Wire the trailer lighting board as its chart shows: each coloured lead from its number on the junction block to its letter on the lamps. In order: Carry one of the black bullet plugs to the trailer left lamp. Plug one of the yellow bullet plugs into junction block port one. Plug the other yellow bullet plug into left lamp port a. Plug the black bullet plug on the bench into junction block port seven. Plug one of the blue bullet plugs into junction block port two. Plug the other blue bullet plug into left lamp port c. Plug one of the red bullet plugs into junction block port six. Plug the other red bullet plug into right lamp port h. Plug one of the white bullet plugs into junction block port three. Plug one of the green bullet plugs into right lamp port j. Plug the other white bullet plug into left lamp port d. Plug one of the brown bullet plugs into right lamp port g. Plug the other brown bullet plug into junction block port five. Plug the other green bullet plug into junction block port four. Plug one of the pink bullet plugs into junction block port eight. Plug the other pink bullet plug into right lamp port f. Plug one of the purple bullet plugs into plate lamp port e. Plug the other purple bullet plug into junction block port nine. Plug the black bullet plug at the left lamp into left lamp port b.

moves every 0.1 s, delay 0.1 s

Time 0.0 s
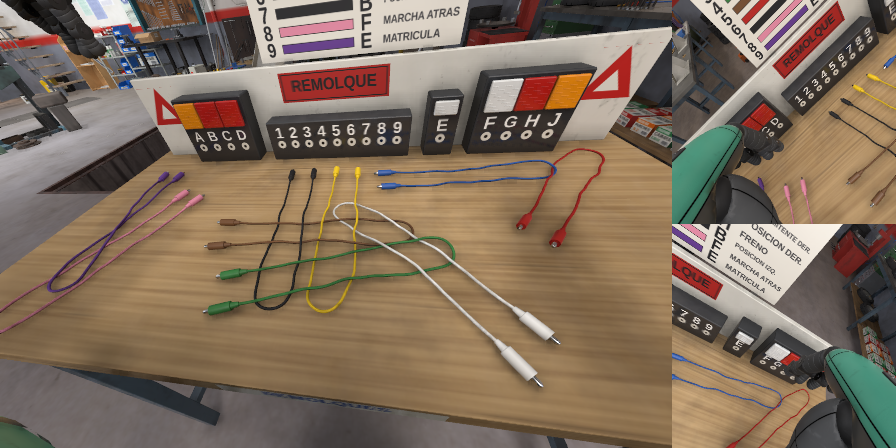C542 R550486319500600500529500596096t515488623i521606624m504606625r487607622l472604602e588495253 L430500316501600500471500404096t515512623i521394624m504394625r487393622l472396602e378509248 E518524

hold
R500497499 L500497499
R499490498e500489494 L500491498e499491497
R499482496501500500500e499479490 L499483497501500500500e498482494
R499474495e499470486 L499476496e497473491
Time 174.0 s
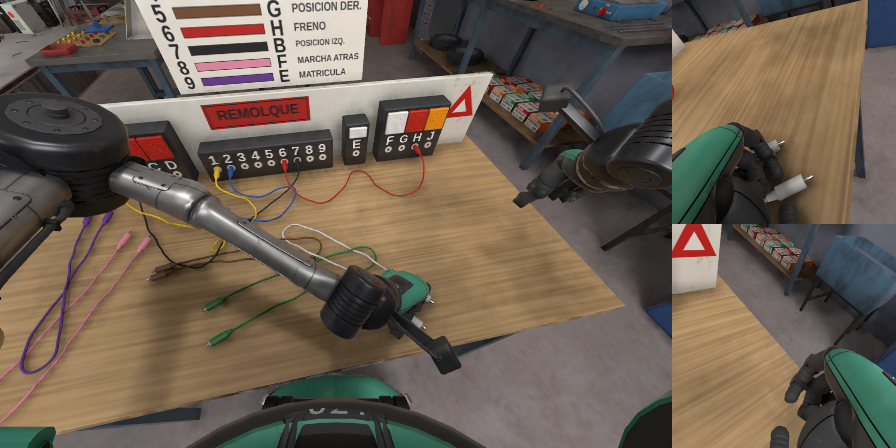C552 R586579329483597520576501565013t517527607i517566608m507544574r490540566l479539559e629533236 L535613284519597482433500426014t517473606i517433608m506456574r490460566l478461559e433538301 E500546

Lt500500501
hold
hold
Lt500495500i500505500
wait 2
Li501505500
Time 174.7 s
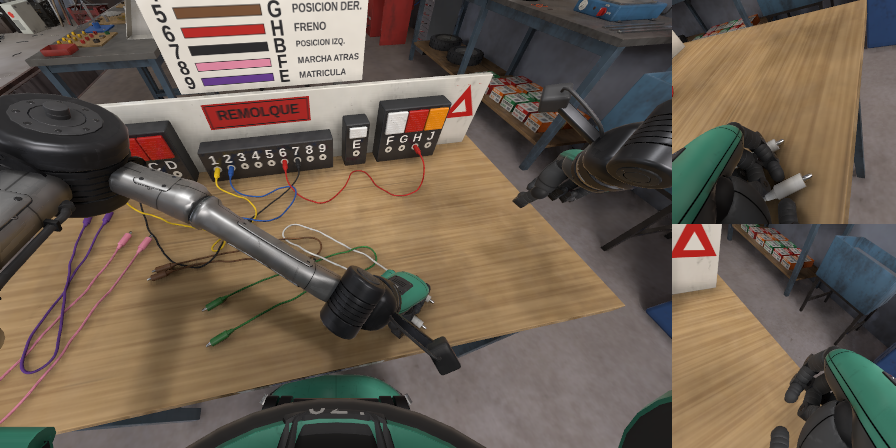C552 R586579329483597520576500565013t517527607i517566608m507544574r490540566l479539559e629533236 L535613284519596482433500426007t518469606i518437608m506456574r490460566l478461559e433538301 E500546

Li501505500
L500500500t500499500
L500499500t500498500i500505500
L499497500t500497500i500502500
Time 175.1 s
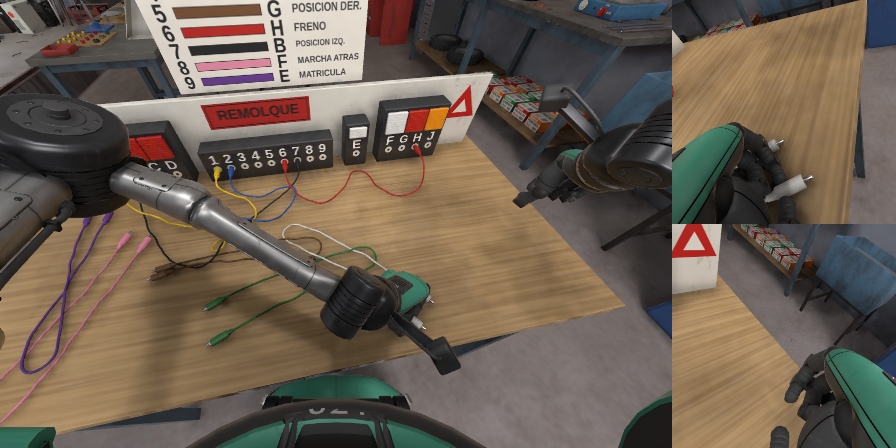C552 R586579329483597520576501565013t517527607i517566608m507544574r490540566l479539559e629533236 L535613284519597482433500426004t518467606i519442608m506456574r490460566l478461559e433538301 E500546

L499494501t500497499i500503498
L499490501t501489494i502510493m500500497r500499498l500500498
L499486502t503482489i504517488r500500497l501500497
L498481502t503480488i504518488m500500497
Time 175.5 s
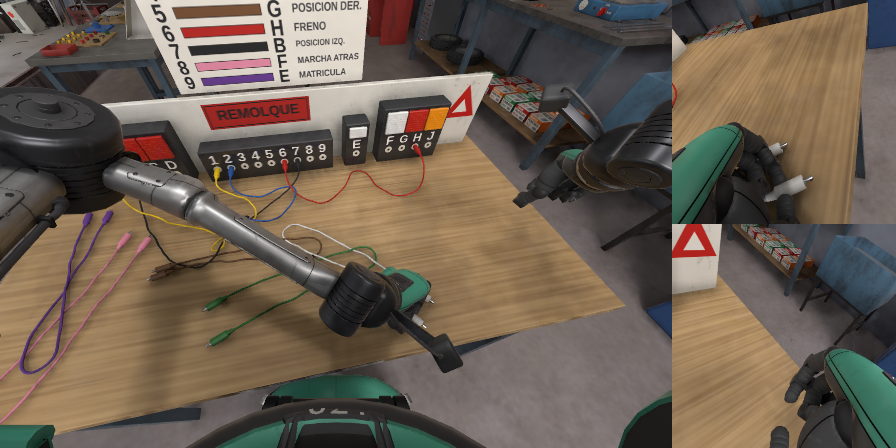C552 R586579329483597520576501565013t517527607i517566608m507544574r490540566l479539559e629533236 L535611284519596482433500426001t517465605i519443607m506456573r490460565l478461558e433537301 E500546

L497478503t503480488i504519488m500500497r500500497l501499497
L498477502m500500497r500500497
L498482501m500500497l500500498
Lm500500497r500500497l500500498
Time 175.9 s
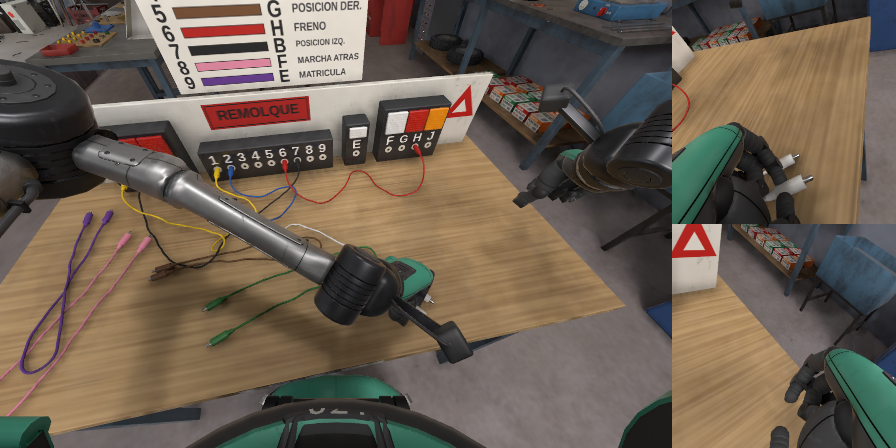C552 R586579329483597520576500565013t517527607i517566608m507544574r490540566l479539559e629533236 L534602285519597482433500426000t518464605i519444607m506456569r490460561l479460555e430530301 E500546

L500497500
Lm500500497r500499497l500499498
hold
Lm500500497l500499498
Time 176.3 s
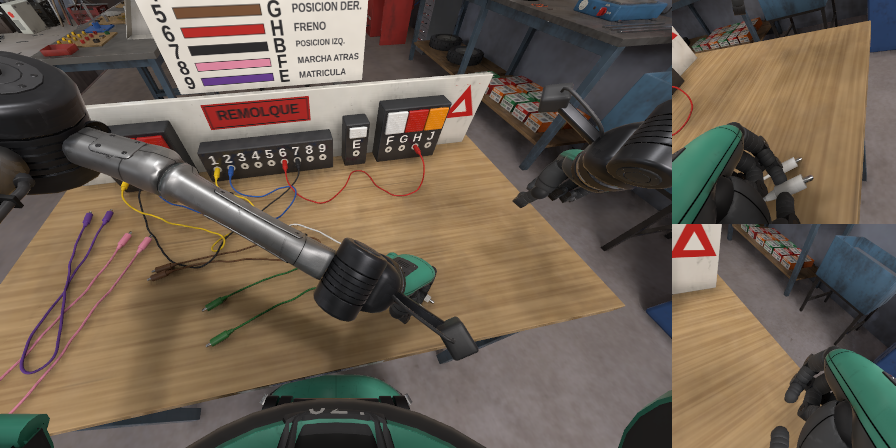C552 R586579329483597520576501565013t517527607i517566608m507544574r490540566l479539559e629533236 L534601285519597482433500426000t518464605i519444607m506456566r490459558l479459553e430529301 E500546

L499498500500499500500m500499498r499499499
L494491504500495500500
L488482509501489499500
L477479517501478498500m500500499r500499499
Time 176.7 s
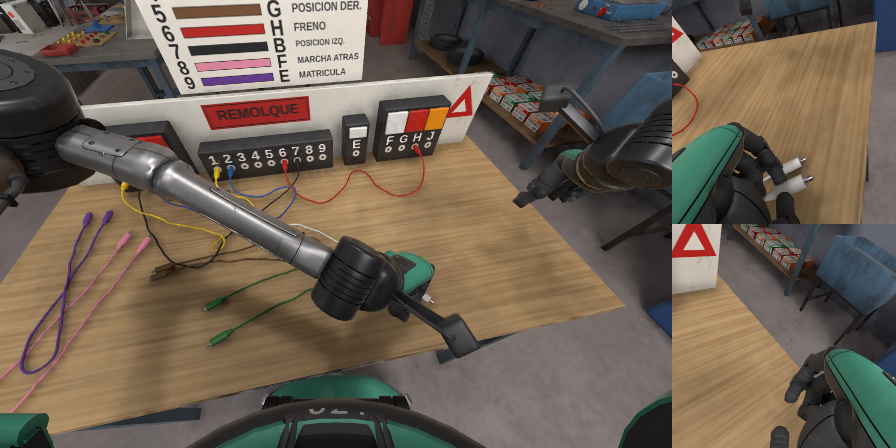C552 R586579329483597520576501565013t517527607i517566608m507544574r490540566l479539559e629533236 L532598286521596484438500421000t518464605i519444607m506455563r490458557l478459551e428528300 E500546

L468481523502469498500
L463486528502464498500e481497494
L462490529503463498500
L462493529503463499500
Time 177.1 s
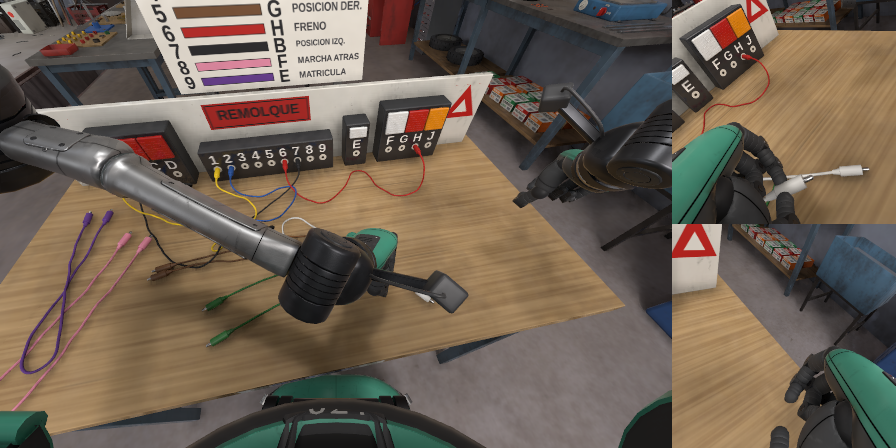C552 R586579329483597519576501565013t517527607i517566608m507544574r490540566l479539559e630533236 L519591297529596498479504402000t518464605i519444607m506455562r490458556l478459551e420527297 E500546

L462494529503463499500
L462496529503463500500
L462497530503462500500
L462499530503462501500e503503501
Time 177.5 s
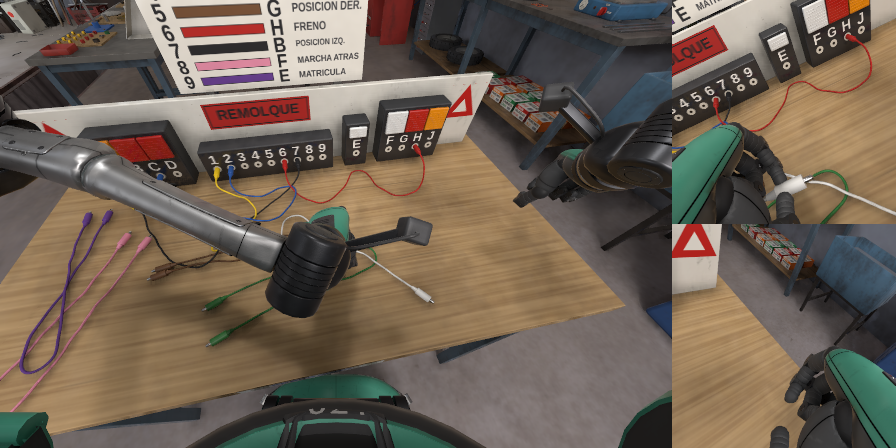C552 R586579329483597520576501565013t517527607i517566608m507544574r490540566l479539559e629533236 L506590308528595513523507403000t518464605i519444607m506455562r490458556l478459551e417528296 E500546

L462500531503462501500e506491502
L462501531503463502500e512478502
L461501532503463502500e514472502
L461501534503463503500e515469501
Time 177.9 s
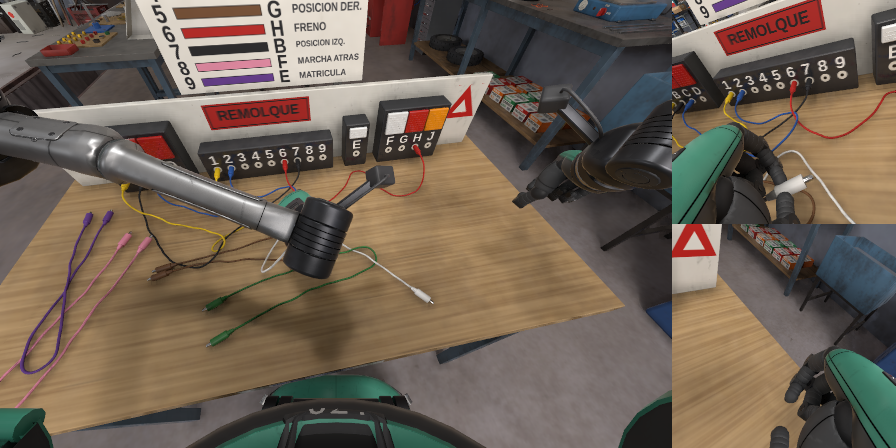C552 R586580329483597520576500565013t517527607i517566608m507544574r490540566l479539559e629533236 L490590321516595528567510427000t518464605i519444607m506455562r490458556l478459551e419526297 E500546

L459503535503462503500e515475501
L459501537503462503500e516480501
L457505536502463503500e514494503
Re500502500 L457504539502464503500e509504504
